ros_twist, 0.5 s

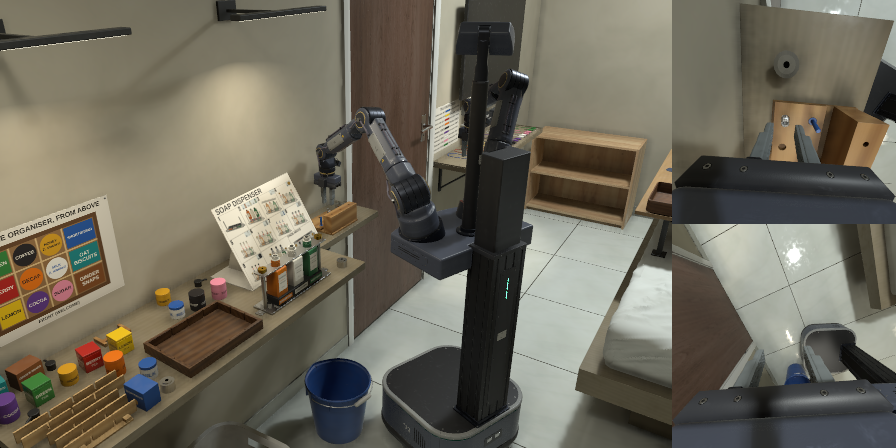R 402 -441 196, 0 0 -100, -100 -4 0, 55. L 595 194 69, 0 0 -100, -94 -35 0, 29. Base. Camera -1305 1409 982, 76 -50 -41, -56 -83 -2

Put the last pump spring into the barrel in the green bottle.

right_twist: {linear: {x: 0.000, y: 0.000, z: 0.000}, angular: {x: 0.00, y: 0.00, z: 0.00}}
right_gripper: {position: 0.055}
left_twist: {linear: {x: -0.003, y: 0.001, z: -0.047}, angular: {x: 0.01, y: 0.02, z: -0.02}}
left_gripper: {position: 0.029}
cmd_vel: {linear: {x: 0.000, y: 0.000}, angular: {z: 0.000}}
